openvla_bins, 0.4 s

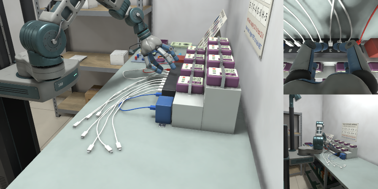R 100 -126 1156, 51 82 26, 76 -57 32, 89, tips 0 -25 157, 24 0 157, 0 83 158, -87 0 158. Base. Camera 1276, -1 -90 -44

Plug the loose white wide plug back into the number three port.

132 118 122 137 111 164 141 128 128 128 128 128 128 128 128 128 128 128 128 128 128 128
